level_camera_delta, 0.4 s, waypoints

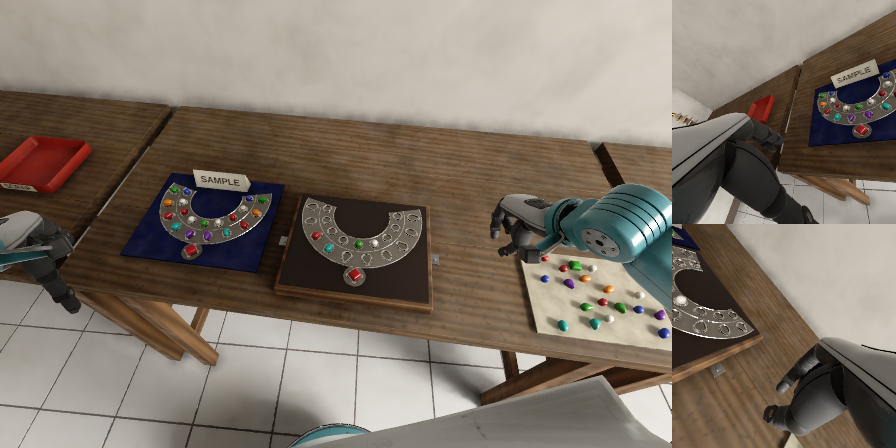R 294 483 325, 0 100 2, -12 -2 99, 11, tips 15 29 124, 15 64 126, 6 44 74. L -372 394 218, -1 100 1, 53 2 -85, 96, tips 15 12 123, 21 -106 124, 4 -106 125. Base. Head -12 53. Camera 593, 0 80 60, 100 0 0

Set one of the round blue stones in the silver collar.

R612534478500525500501t500500500i500500500m500500499 L500500500500500500500
